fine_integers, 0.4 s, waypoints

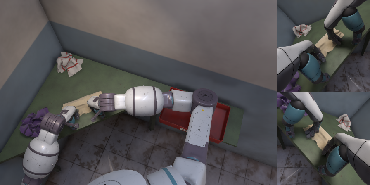R 632 -55 30, -15 0 -99, 92 37 -14, 43, tips 21 27 153, 30 89 155, 6 90 155. L 629 83 29, -16 -1 -99, -93 35 15, 43, tips 21 -27 154, 30 -90 154, 6 -91 155. Base. Camera 111 -87 1286, 40 -16 -90, -38 -92 0
63221,-5497,3014,-16961,-24920,1318,4265,2116,2687,15347,2999,8945,15466,577,9040,15520,62946,8331,2898,17135,-24681,-1302,4317,2095,-2674,15354,3005,-8986,15450,581,-9075,15510,0,0,0

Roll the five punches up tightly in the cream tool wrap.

66266,-7718,5451,-18185,-24519,951,7380,2112,985,15350,3002,10599,15469,623,10628,15482,66056,9709,5457,18371,-24319,-959,7382,2090,-1002,15357,3008,-10640,15453,579,-10627,15450,-5,12,0
